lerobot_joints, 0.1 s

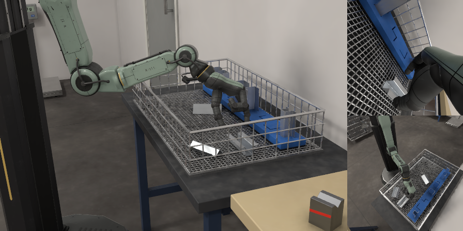R joints -5 6 103 -10 -63 -31, 650 -1 91, 23 -46 -86, 90 44 0, 45, tips 19 12 149, 19 100 150, 7 52 89, -13 48 80. Torso joints 649. Base. Camera 709 -1371 644, -17 92 -36, 98 17 -4
{"j1.pos": -4.7, "j2.pos": 6.1, "j3.pos": 102.8, "j4.pos": -10.1, "j5.pos": -63.1, "j6.pos": -31.3, "grip.pos": 39, "thumb_x.pos": 19.0, "thumb_y.pos": 11.9, "thumb_z.pos": 148.6, "index_x.pos": 19.5, "index_y.pos": 99.8, "index_z.pos": 150.3, "middle_x.pos": 7.4, "middle_y.pos": 52.2, "middle_z.pos": 89.5, "ring_x.pos": -13.4, "ring_y.pos": 48.4, "ring_z.pos": 79.8, "t1.pos": 649.3, "forward.pos": 0.0, "left.pos": 0.0, "turn_left.pos": 0.0}

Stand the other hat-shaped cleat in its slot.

{"j1.pos": -4.4, "j2.pos": 5.7, "j3.pos": 102.0, "j4.pos": -9.9, "j5.pos": -61.6, "j6.pos": -32.0, "grip.pos": 39, "thumb_x.pos": 19.1, "thumb_y.pos": 11.7, "thumb_z.pos": 148.6, "index_x.pos": 19.5, "index_y.pos": 100.0, "index_z.pos": 150.3, "middle_x.pos": 7.4, "middle_y.pos": 52.1, "middle_z.pos": 89.5, "ring_x.pos": -13.4, "ring_y.pos": 48.3, "ring_z.pos": 79.6, "t1.pos": 649.4, "forward.pos": 0.2, "left.pos": 0.0, "turn_left.pos": 0.0}
